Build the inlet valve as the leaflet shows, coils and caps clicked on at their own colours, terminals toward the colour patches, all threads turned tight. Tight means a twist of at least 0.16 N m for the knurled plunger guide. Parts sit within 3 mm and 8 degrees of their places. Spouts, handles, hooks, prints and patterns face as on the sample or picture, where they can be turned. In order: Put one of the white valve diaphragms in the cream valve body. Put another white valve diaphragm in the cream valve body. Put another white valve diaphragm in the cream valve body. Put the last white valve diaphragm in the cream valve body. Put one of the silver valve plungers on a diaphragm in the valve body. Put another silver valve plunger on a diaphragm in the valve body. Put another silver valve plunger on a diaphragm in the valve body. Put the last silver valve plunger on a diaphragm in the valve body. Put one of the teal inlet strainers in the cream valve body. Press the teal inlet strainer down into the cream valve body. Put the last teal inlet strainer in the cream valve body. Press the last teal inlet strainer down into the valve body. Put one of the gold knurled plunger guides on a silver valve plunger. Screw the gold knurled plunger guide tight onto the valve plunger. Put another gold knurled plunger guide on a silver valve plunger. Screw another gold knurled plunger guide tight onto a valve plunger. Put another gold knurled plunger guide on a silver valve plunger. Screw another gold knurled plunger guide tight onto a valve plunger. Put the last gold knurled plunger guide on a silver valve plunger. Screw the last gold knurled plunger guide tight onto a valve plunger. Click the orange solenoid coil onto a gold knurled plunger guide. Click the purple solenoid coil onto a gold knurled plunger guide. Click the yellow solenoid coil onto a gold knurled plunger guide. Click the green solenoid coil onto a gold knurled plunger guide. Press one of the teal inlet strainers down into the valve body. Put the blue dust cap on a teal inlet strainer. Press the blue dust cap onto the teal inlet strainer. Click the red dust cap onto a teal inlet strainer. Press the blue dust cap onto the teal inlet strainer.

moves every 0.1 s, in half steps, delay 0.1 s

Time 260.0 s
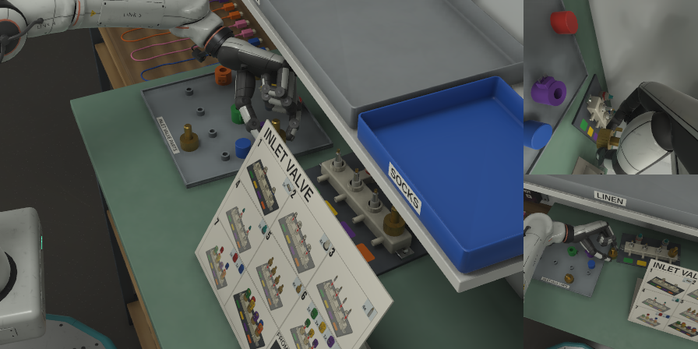C543 R510755554517561423598499521018t521539676i522593677m509564590r485560580l469560572e391677533

R588490420502480498500
R592490422502480498500
R596490421504480498500
R595492425504482498500
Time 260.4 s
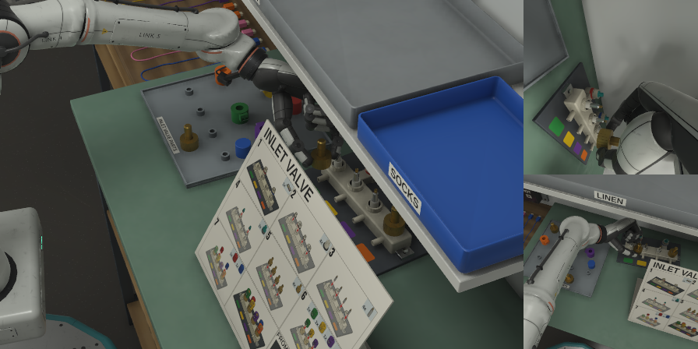C543 R528754539526562426594500533018t521539676i522593677m509564590r486560580l469560572e394677528

R585494434504486498500
R574494446504488498500
R554496461502492498500
R535498474502494498500
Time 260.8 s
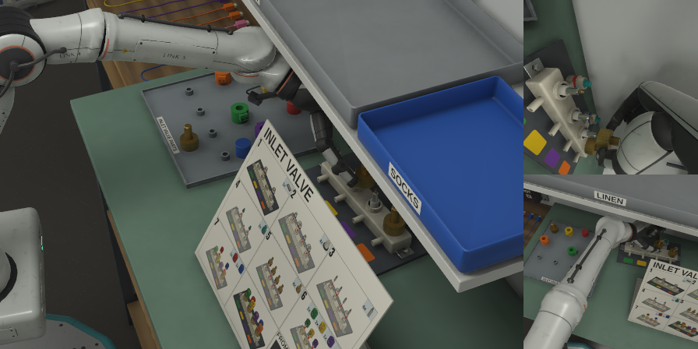C543 R546754526532564430591500541018t521539676i522593677m509564590r485560580l469560572e402680523

R516498489
hold
hold
hold
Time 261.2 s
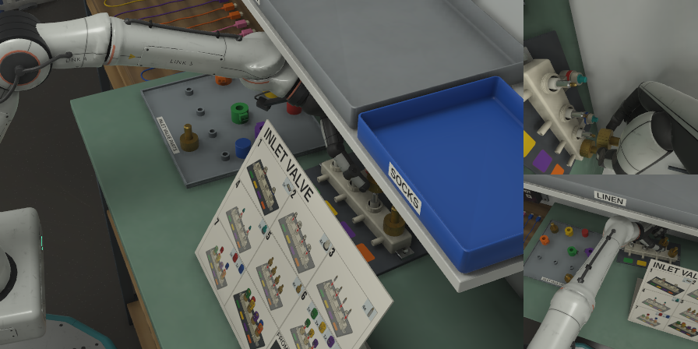C543 R549754524534564431590499543018t521539676i522593677m509564590r485560580l469560572e404681522

R498502500498500500500t501515496i501486496m500500499r500501499
R498506502496500500500t502517496i502484496
R498508502t502518496
R498508500
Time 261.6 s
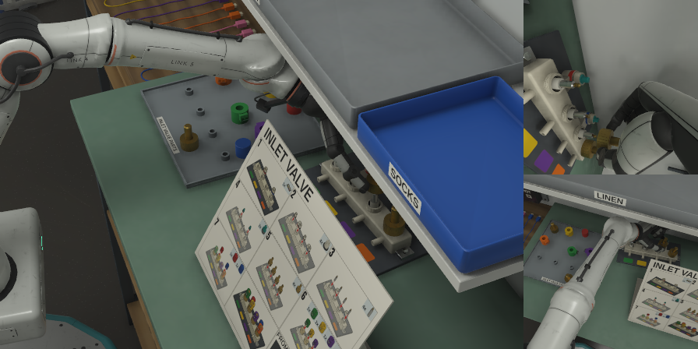C543 R549755525534563430590500543018t522539676i522593677m509564589r486561579l469560572e405681522

R498510498i502483496
R500514498
R500520498
R498526498
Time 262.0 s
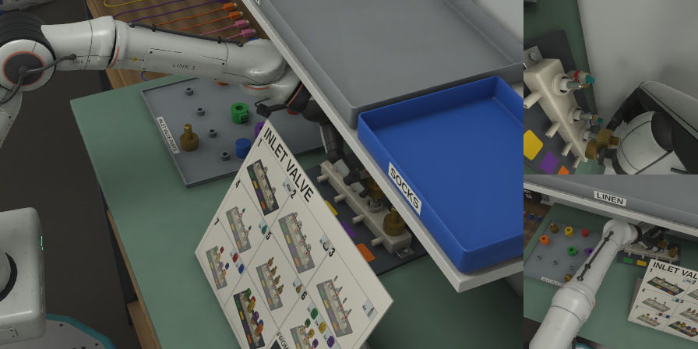C543 R549758525534563430590500543017t522540676i522593678m509564589r486561579l469560572e405682523

R498528498
R498526500
R498522500
R498514500500502500500
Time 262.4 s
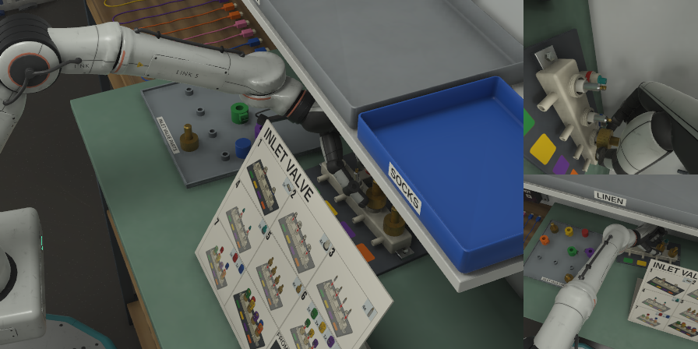C543 R549765525534563430590500543017t522540676i522593678m509564589r486561579l469560572e407683523

R502504500500514500500
R504502500500530500500
R508502500500544500500
R510500502500552500500t501520495i503484496
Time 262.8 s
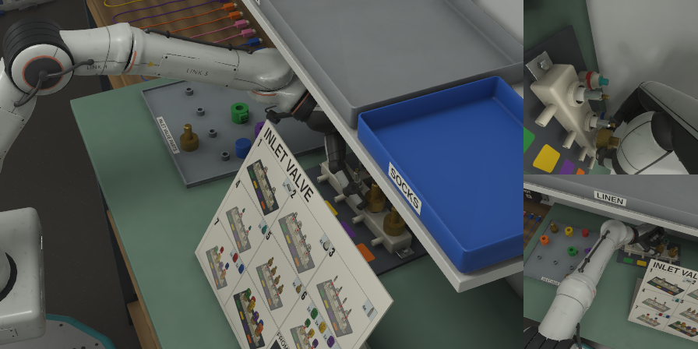C543 R550766525523563426596499529016t522539677i522591677m509564589r486561579l469560572e411686526

R508500502498550500500
R506500500498542500500
R502502500498528500500
hold
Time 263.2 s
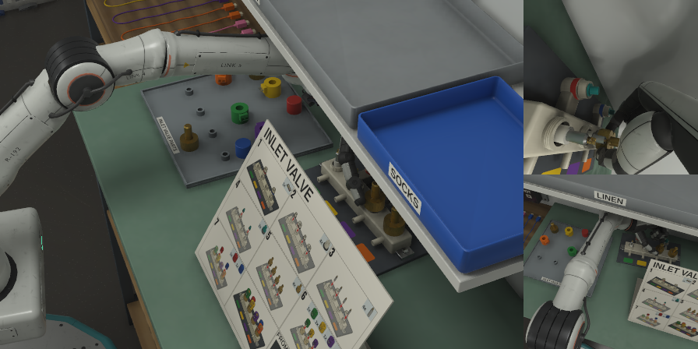C543 R550766525496563423600499493016t521539677i522590678m509564589r486561579l469560572e425703535

hold
hold
R498502498500502502500t501514496i501489497
R498500498502502502500t500504499i500497499
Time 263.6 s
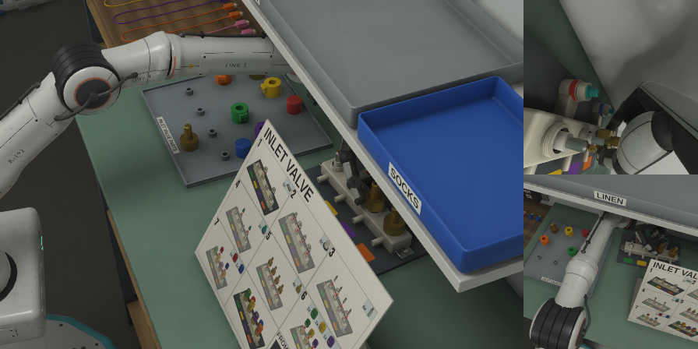C543 R550766525495563422600499493016t521539677i522591678m509564589r486561579l469560572e425704535

R496498496512488501500t500499500i500501500
R494494494524474501500t501499500i501501500
R492490490534468500500t501499500i501501500
R491492488538464502500t500498500i500502500
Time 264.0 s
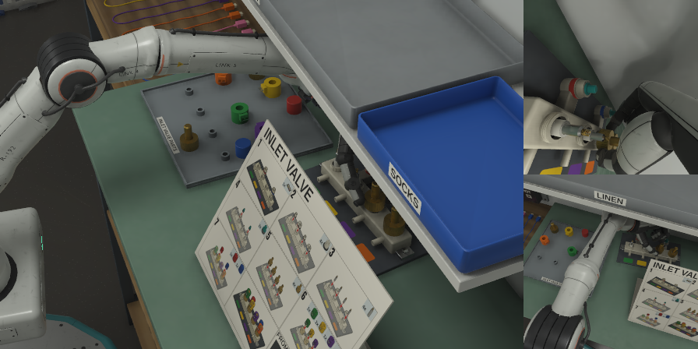C543 R550766525503571430600500504020t522537677i522593678m509564589r486561579l469560572e421697531

R491490488540464504500t500495500i500504500m500499503r500499502l500499502
R494490490536468504500t500496500i500505500m500498509r500499505l501498505
R498490490532472504500t500499500i500504500m500497511r500498505l502496506
R500492492524478503500i499501500m499499510r500498509l501498507
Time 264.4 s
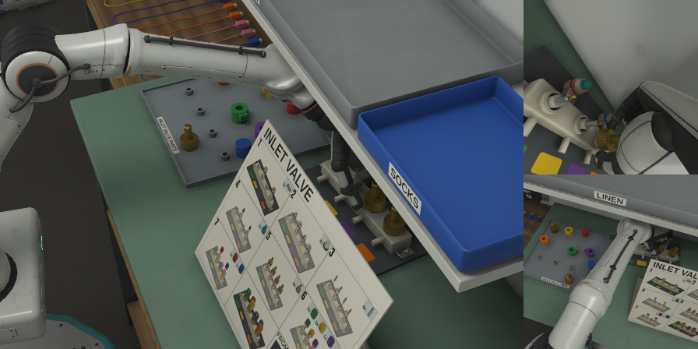C543 R549766524515586452596500529026t521533677i522599678m509562595r486559583l469558576e411685520

Rm499501507
Rm500500503r500499506l500500504
Rm500501503r500500503
Rr500500502l500500502
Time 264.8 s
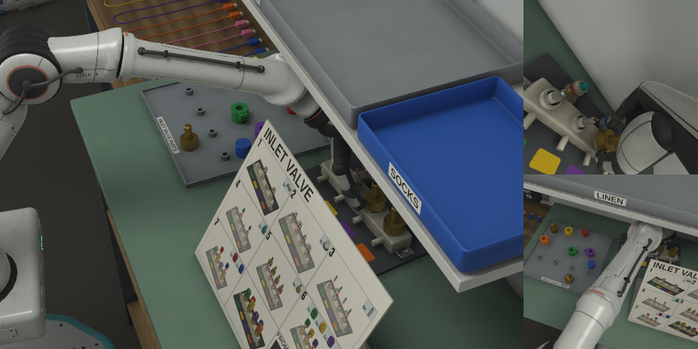C543 R549766524517590460593498536025t522534677i521599678m509561603r486557592l469556582e410684517

Rt500505500i500495500l501500502
R498496498r500500501
Rt500505500i500495500
R498498498502498500500t499500500i500495500
Ri500494500
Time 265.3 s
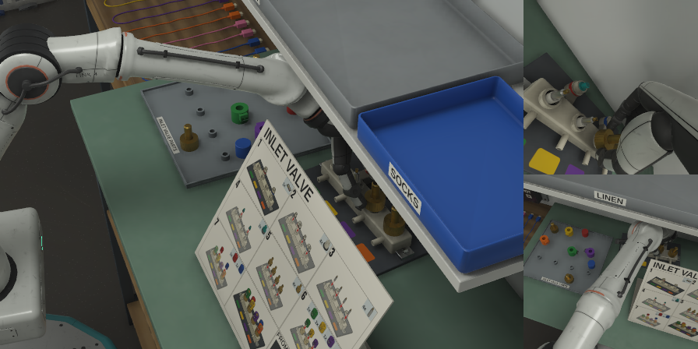C543 R549765524517590460593498536019t522538677i522595678m509562605r486557594l470556585e409683516

R500498498500498500500t500501500i500499500
R500498498500504500500t501508498i501493498m500500499r500500499l500500499
R500498500500522500500t501515497i501487496m500500495r500500496l500500496
R502498500500542500500t501517496i502484495l501500496
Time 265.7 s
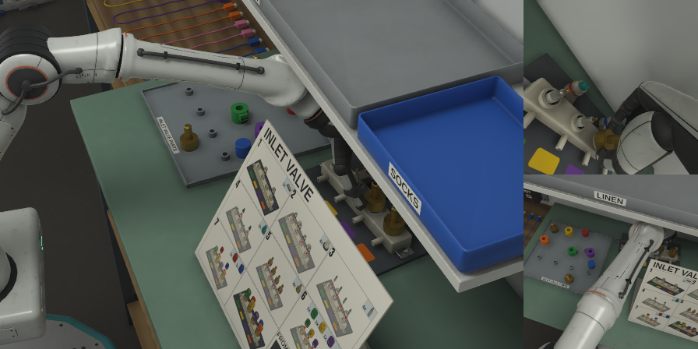C543 R550765524517590461593498536017t521538677i522592678m509562605r486557594l470556584e410683516

R504498502498562500500t501517496i502482495m500500495r500500496l501501496
R506498502498572500500t502518495m500500496r500500496l501501496
R506498500498568500500m500500496r500500496
R506496498496562500500m500500496r500501496l500501497
